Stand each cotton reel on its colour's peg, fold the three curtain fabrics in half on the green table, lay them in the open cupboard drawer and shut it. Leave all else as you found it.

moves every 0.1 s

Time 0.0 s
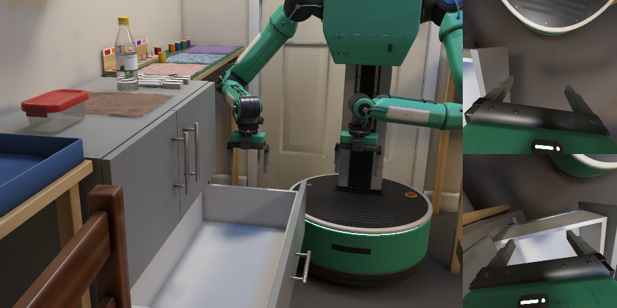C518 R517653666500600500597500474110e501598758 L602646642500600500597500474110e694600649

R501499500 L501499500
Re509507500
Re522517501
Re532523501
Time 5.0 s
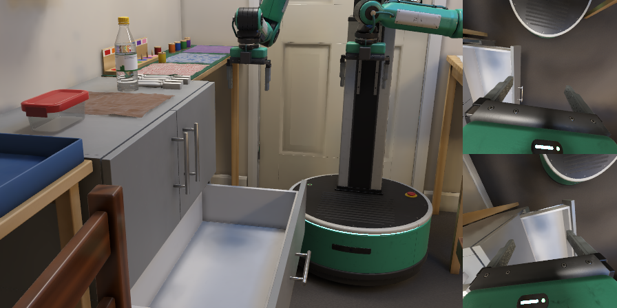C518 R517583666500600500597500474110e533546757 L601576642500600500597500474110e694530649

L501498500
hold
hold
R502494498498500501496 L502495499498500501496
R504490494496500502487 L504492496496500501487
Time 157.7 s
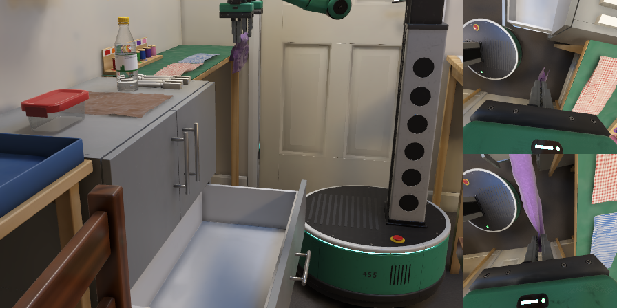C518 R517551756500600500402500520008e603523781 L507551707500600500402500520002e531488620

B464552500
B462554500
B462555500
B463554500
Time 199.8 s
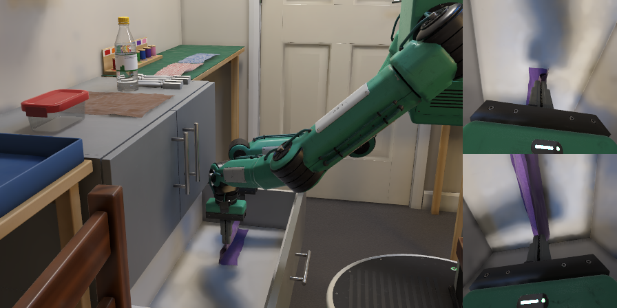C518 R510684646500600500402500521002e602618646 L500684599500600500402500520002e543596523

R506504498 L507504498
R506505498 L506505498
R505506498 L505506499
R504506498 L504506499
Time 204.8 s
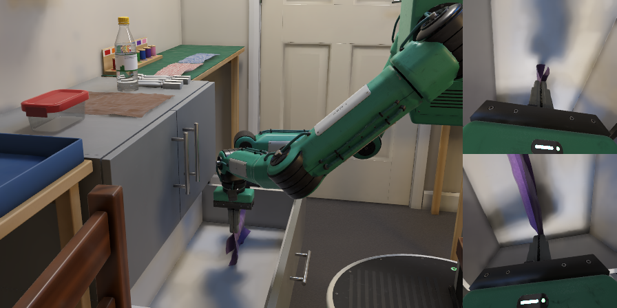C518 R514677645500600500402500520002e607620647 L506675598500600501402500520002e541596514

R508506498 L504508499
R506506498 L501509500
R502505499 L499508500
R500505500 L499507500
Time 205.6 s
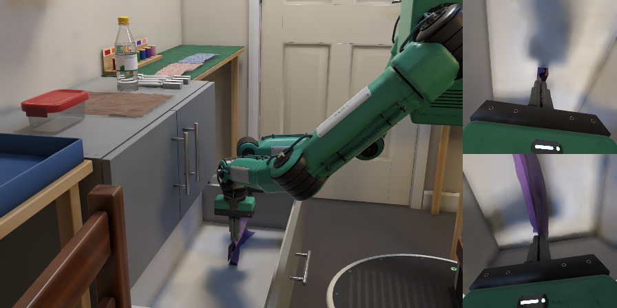C518 R515682644500600500402500520002e609620647 L506681597500600500402500520002e543598516

hold
hold
hold
hold
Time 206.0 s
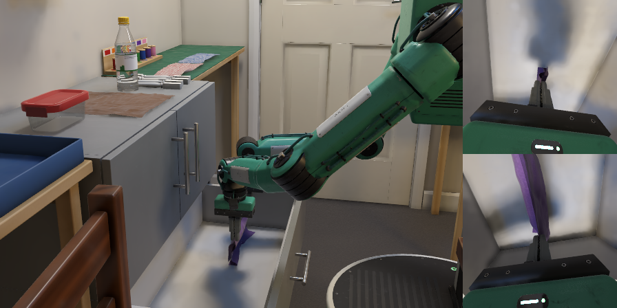C518 R515682644500600500402500521002e609620648 L506681598500600501402500520002e543598516

hold
R499499500
R497499500
R494499500
R492499500
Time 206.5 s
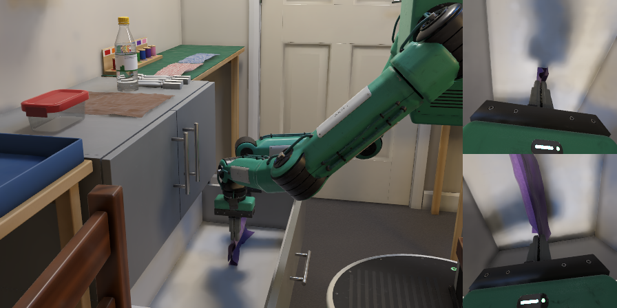C518 R514682645500600500402500521002e607619648 L506681597500600500402500520002e543598516

R490500501501499500500
R488500501
R487499500500500500500
R487500500
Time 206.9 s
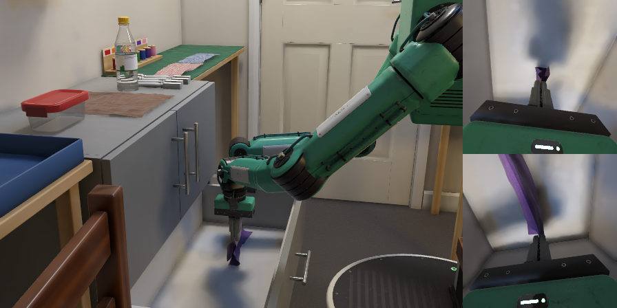C518 R509682645500600500402500520002e602618647 L506681597500600500402500520002e543598516

R487500500
R488501500
R489501500
R491501499
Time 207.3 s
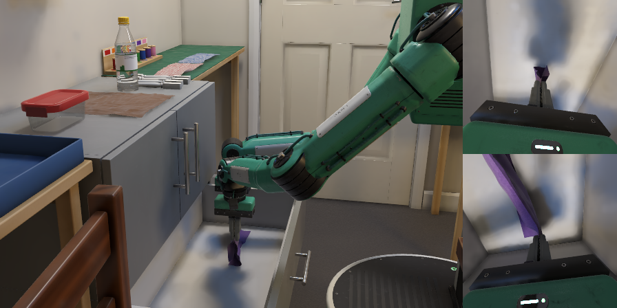C518 R503683645500600500402500520002e596615646 L506681598500600501402500520002e543598516

R499500499
R509500500
R514501501
R513501500
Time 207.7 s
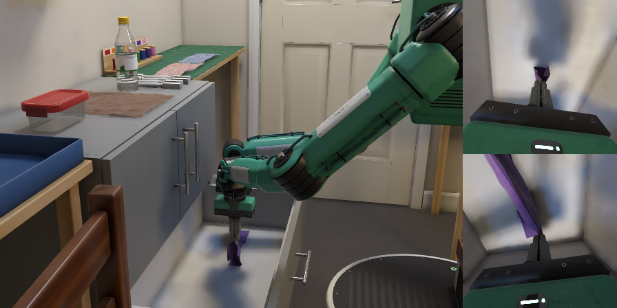C518 R505684645500600500402500520002e598616646 L506681598500600501402500520002e543598516

R514500499
R514499499
R514499499
R513498498
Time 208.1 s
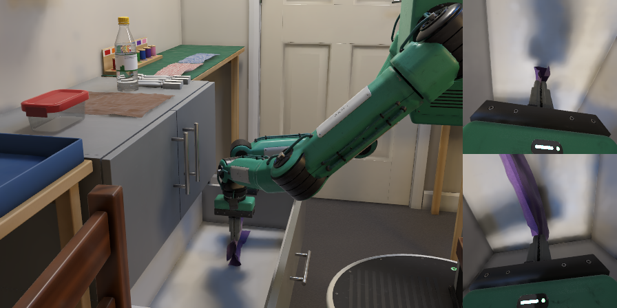C518 R511684645500600500402500520002e604619646 L506681597500600500402500520002e543598516

R513498497
R513498497
R513498497
R513498496
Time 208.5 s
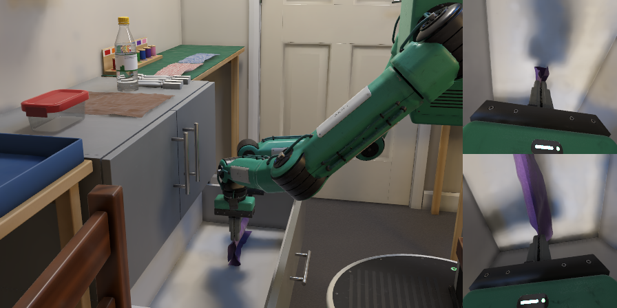C518 R516683644500600500402500520002e610621646 L506681597500600500402500520002e543598516

R513498496
R513498496e510503503
R513498495
R513498495
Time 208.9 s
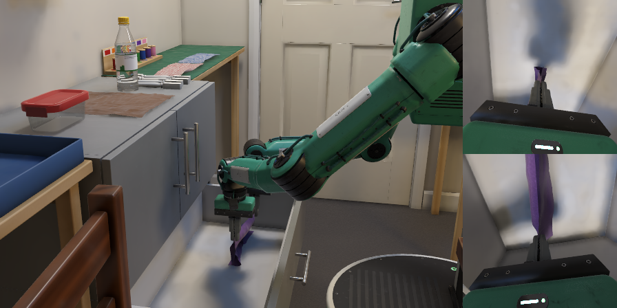C518 R522683642500600500402500520002e615622647 L506681598500600500402500520002e543598516

R512497494
R512497494
R511497493
R512498493
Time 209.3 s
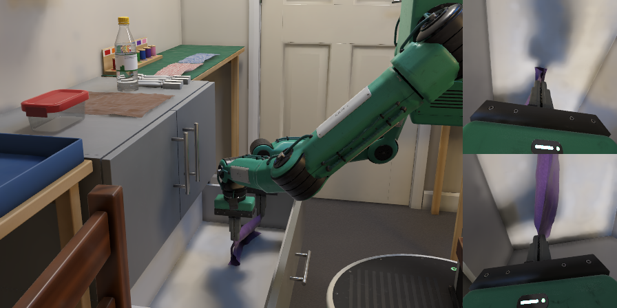C518 R527682640500600500402500520002e620623647 L506681597500600500402500520002e543598516

R511498494
R509498495
R507499496
R504499497
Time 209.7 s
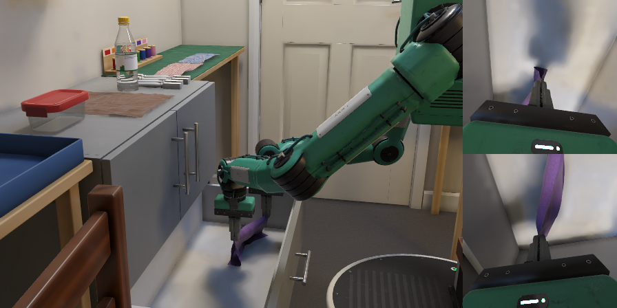C518 R531682638500600500402500520002e624624646 L506681597500600501402500520002e543598516

hold
R501499499
hold
hold
R501497501 L501497500
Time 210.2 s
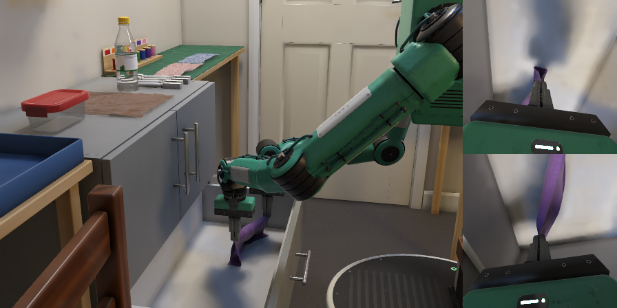C518 R531682637500600500402500520002e625624646 L506681598500600501402500520002e543598516

R501496501 L502494500
R501495501 L502491499e496496497
R501493501 L503489499
R501491502 L504487499
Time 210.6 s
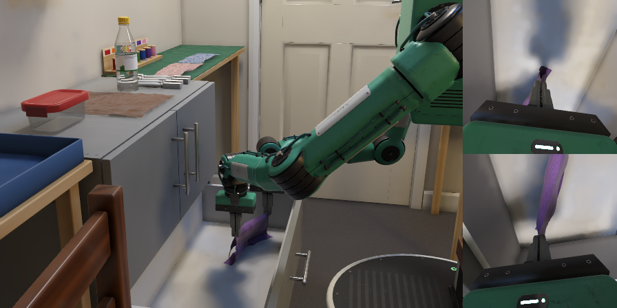C518 R532679638500600500402500520002e625624646 L507677598500600501402500520002e541597515

R502490503 L505486498
R502490503 L505485498
R502490503 L507485498499500500500
R501490503 L509487497
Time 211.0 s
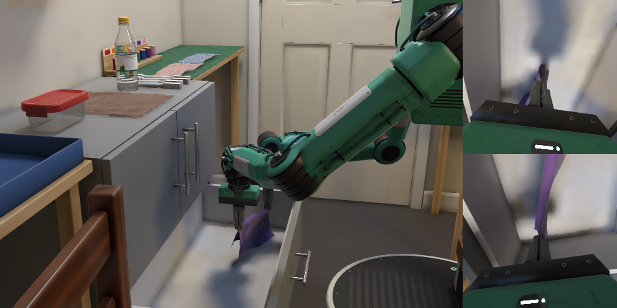C518 R532675639500600500402500520002e625624647 L509671597500600500402500520002e540596511

R502490503 L512490497
R502489503 L514492496
R502490502 L515493496
R502490501 L514493496
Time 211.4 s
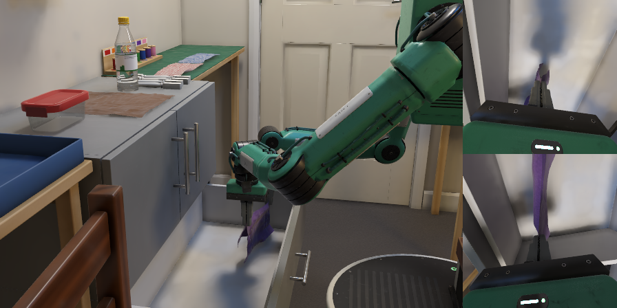C518 R533671641500600500402500520002e626624648 L515668596500600500402500520002e541597508

R502489500e498499505 L514493496
R502489499 L514493497
R502490499 L514494497
R502491499 L513494497
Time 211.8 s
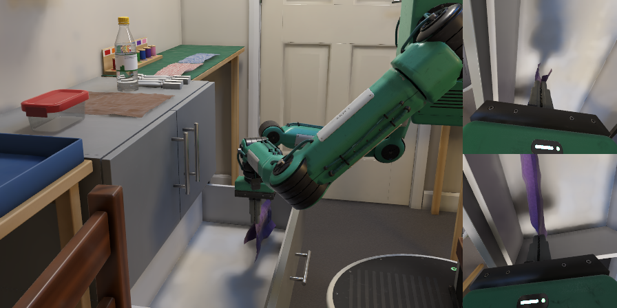C518 R534667640500600500402500520002e626623650 L521665594500600500402500520002e542598505

R502492500 L511495497
R502494500 L509496497
R501496499 L506497498
R501497499 L503498499
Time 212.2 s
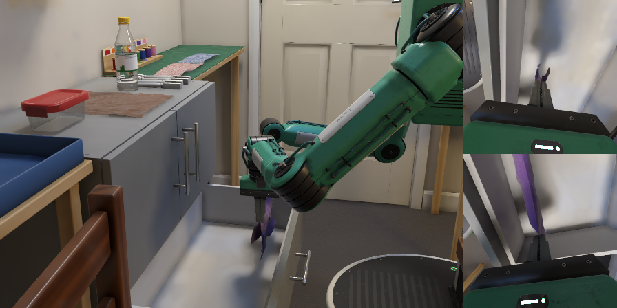C518 R534665640500600500402500520002e626623650 L524664594500600500402500520002e542598503

hold
L501499500
hold
hold
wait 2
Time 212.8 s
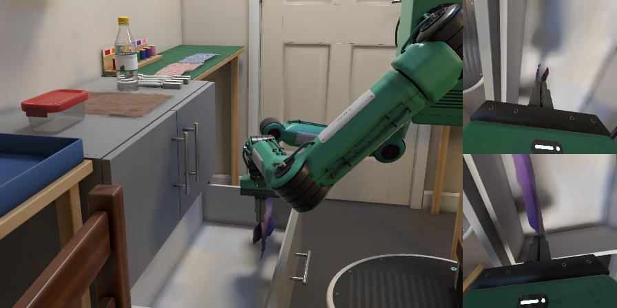C518 R534665640500600500402500520002e626623650 L524664594500600500402500520002e542598503

R501501500 L502501499
R503503499 L503502499
R504505499 L504504499
R505506499 L505506498501500501500
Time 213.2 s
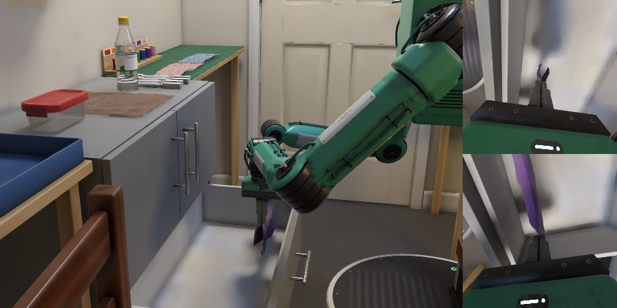C518 R535667640500600500402500520002e627624650 L526665594500600500402500520002e543599503

R506508499 L506509498
R505510499500501500500 L504510498
R500510500 L499510499
R494509501 L494510501
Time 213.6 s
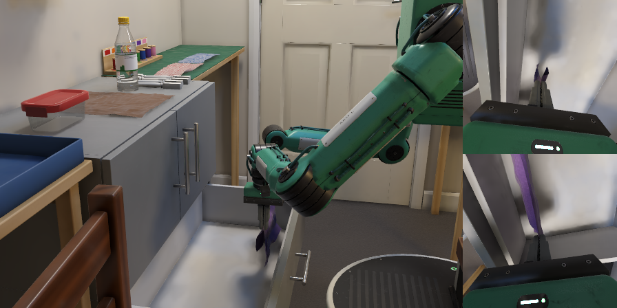C518 R536671640500600500402500521002e629624649 L526670593499600500402499520002e544601502

R490508502 L491509502
R489507502 L491508502
R490506502 L490507502
R490506502 L490507502
